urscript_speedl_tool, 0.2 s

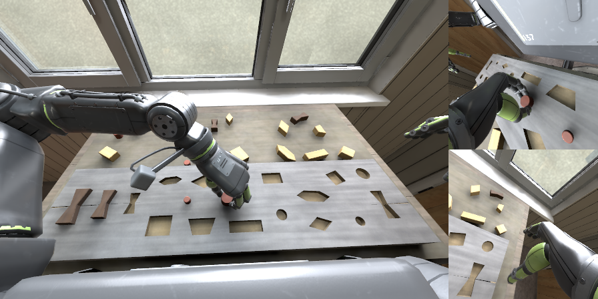R 458 265 202, 0 100 1, 12 -1 99, 96, tips 15 -12 123, 21 106 124, 4 106 125, -13 107 122, -28 104 102. L 6 351 136, 2 100 1, -88 2 47, 21, tips 14 -27 124, 24 -64 125, 6 -64 125, -10 -43 56, -22 -41 51. Base. Head -2 51. Camera 425, 0 78 63, 100 0 0

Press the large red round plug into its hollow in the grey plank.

speedl(in_tool([0.000, 0.000, 0.000, 0.00, 0.00, 0.00]), a=5) # right
rq_move(0) # right
set_thumb([0.000, 0.000, 0.000]) # right
set_index([0.000, 0.000, 0.000]) # right
set_middle([0.000, 0.000, 0.000]) # right
set_ring([0.000, 0.000, 0.000]) # right
set_little([0.000, 0.000, 0.000]) # right
speedl(in_tool([0.003, 0.004, 0.011, 0.00, 0.00, -0.32]), a=5) # left
rq_move(240) # left
set_thumb([0.006, -0.041, -0.025]) # left
set_index([-0.007, 0.023, -0.011]) # left
set_middle([0.001, 0.021, -0.013]) # left
set_ring([0.000, 0.000, 0.000]) # left
set_little([0.000, 0.000, 0.000]) # left
set_base([0.000, 0.000, 0.00])
set_head([0.00, 0.00])
